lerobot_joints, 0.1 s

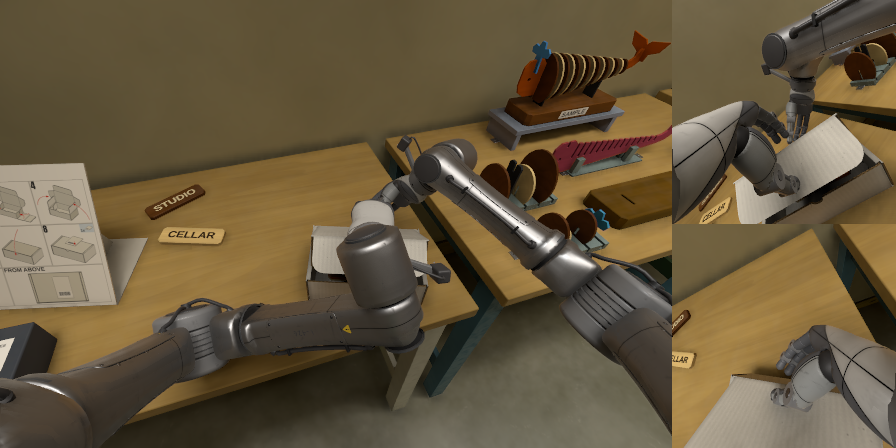R joints 52 25 -43 82 72 -72 73, 677 22 95, -49 67 -56, 79 7 -61, 30, tips 15 27 134, 25 74 135, 7 73 135, -11 74 131. L joints 37 12 -60 124 -16 -113 67, 537 -4 174, 31 3 -95, -95 -7 -31, 62, tips 12 -12 134, 26 -90 135, 7 -90 135, -11 -44 71. Torso joints 780. Base. Head 8 46. Camera 136 11 639, 68 10 -72, 14 -99 0
{"right_j1.pos": 51.9, "right_j2.pos": 25.1, "right_j3.pos": -43.3, "right_j4.pos": 82.0, "right_j5.pos": 72.4, "right_j6.pos": -71.9, "right_j7.pos": 72.5, "right_grip.pos": 29, "right_thumb_x.pos": 14.7, "right_thumb_y.pos": 27.4, "right_thumb_z.pos": 134.5, "right_index_x.pos": 25.3, "right_index_y.pos": 73.6, "right_index_z.pos": 135.2, "right_middle_x.pos": 6.9, "right_middle_y.pos": 73.4, "right_middle_z.pos": 135.1, "right_ring_x.pos": -11.3, "right_ring_y.pos": 74.1, "right_ring_z.pos": 131.0, "left_j1.pos": 37.5, "left_j2.pos": 12.3, "left_j3.pos": -59.9, "left_j4.pos": 123.9, "left_j5.pos": -16.0, "left_j6.pos": -112.7, "left_j7.pos": 67.1, "left_grip.pos": 60, "left_thumb_x.pos": 12.2, "left_thumb_y.pos": -11.7, "left_thumb_z.pos": 134.0, "left_index_x.pos": 25.7, "left_index_y.pos": -89.9, "left_index_z.pos": 135.4, "left_middle_x.pos": 7.1, "left_middle_y.pos": -90.0, "left_middle_z.pos": 135.0, "left_ring_x.pos": -10.7, "left_ring_y.pos": -43.9, "left_ring_z.pos": 70.8, "t1.pos": 779.8, "forward.pos": 0.0, "left.pos": 0.0, "turn_left.pos": 0.0, "pan.pos": 8.1, "tilt.pos": 46.1}

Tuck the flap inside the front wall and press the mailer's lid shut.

{"right_j1.pos": 50.9, "right_j2.pos": 25.7, "right_j3.pos": -43.3, "right_j4.pos": 84.5, "right_j5.pos": 71.8, "right_j6.pos": -72.1, "right_j7.pos": 74.0, "right_grip.pos": 29, "right_thumb_x.pos": 14.9, "right_thumb_y.pos": 27.5, "right_thumb_z.pos": 134.5, "right_index_x.pos": 25.3, "right_index_y.pos": 73.7, "right_index_z.pos": 135.2, "right_middle_x.pos": 6.9, "right_middle_y.pos": 73.4, "right_middle_z.pos": 135.1, "right_ring_x.pos": -11.3, "right_ring_y.pos": 74.1, "right_ring_z.pos": 131.0, "left_j1.pos": 36.1, "left_j2.pos": 13.2, "left_j3.pos": -60.8, "left_j4.pos": 122.1, "left_j5.pos": -16.7, "left_j6.pos": -109.6, "left_j7.pos": 68.3, "left_grip.pos": 60, "left_thumb_x.pos": 12.4, "left_thumb_y.pos": -11.6, "left_thumb_z.pos": 134.1, "left_index_x.pos": 26.0, "left_index_y.pos": -90.1, "left_index_z.pos": 135.0, "left_middle_x.pos": 7.1, "left_middle_y.pos": -90.1, "left_middle_z.pos": 135.0, "left_ring_x.pos": -11.0, "left_ring_y.pos": -43.9, "left_ring_z.pos": 70.3, "t1.pos": 779.3, "forward.pos": 0.0, "left.pos": 0.2, "turn_left.pos": 0.0, "pan.pos": 8.0, "tilt.pos": 46.0}
